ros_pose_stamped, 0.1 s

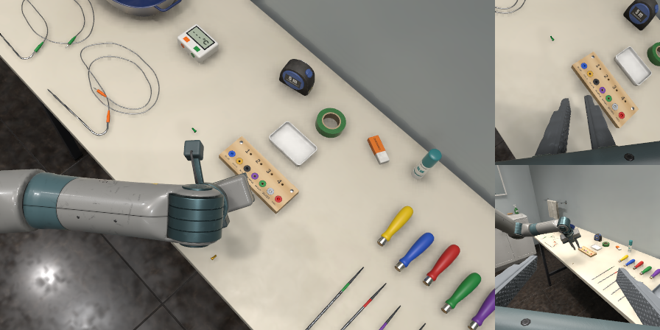R 596 -18 402, -18 95 -27, 97 13 -21, 128. L 445 670 74, 14 49 -86, 92 25 29, 24. Camera 440 331 934, 5 41 -91, 100 2 7
right_pose: {position: {x: 0.5958, y: -0.0181, z: 0.4017}, orientation: {x: -0.573, y: -0.554, z: -0.330, w: 0.506}}
right_gripper: {position: 0.1280}
left_pose: {position: {x: 0.4455, y: 0.6700, z: 0.0741}, orientation: {x: -0.559, y: -0.785, z: -0.251, w: 0.091}}
left_gripper: {position: 0.0236}

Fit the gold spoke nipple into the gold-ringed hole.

right_pose: {position: {x: 0.5957, y: -0.0180, z: 0.4017}, orientation: {x: -0.572, y: -0.554, z: -0.330, w: 0.506}}
left_pose: {position: {x: 0.4382, y: 0.6276, z: 0.0720}, orientation: {x: -0.379, y: -0.913, z: -0.149, w: 0.019}}
